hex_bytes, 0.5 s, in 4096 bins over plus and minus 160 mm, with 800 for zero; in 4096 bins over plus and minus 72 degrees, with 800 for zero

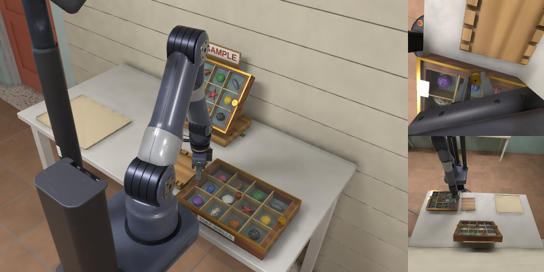R 14 971 1036, 0 100 0, 6 0 100, 24. Base. Camera 1840, 2 61 79, 100 -3 0

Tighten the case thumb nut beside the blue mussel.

8027FF7F7804805E85DEA800800800
